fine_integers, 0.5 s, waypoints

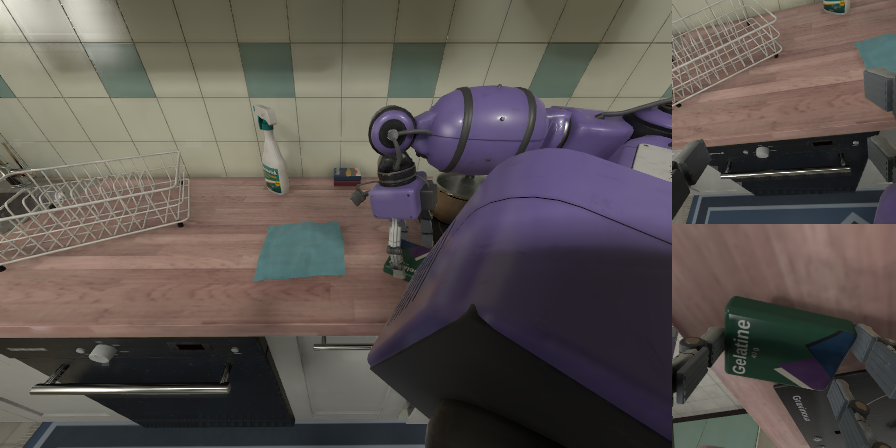R 205 -444 52, -29 0 -96, -2 -100 0, 99. L 504 40 248, 53 -68 -51, -80 -60 -3, 128. Camera 168 -76 380, 40 -70 -59, -87 -49 0
20507,-44372,5250,31060,-348,-4621,9911,50399,4049,24830,21580,-11001,12434,12800

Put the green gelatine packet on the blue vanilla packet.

22400,-45418,6787,30913,1152,-4809,9698,50403,4041,24824,21583,-11001,12431,12800
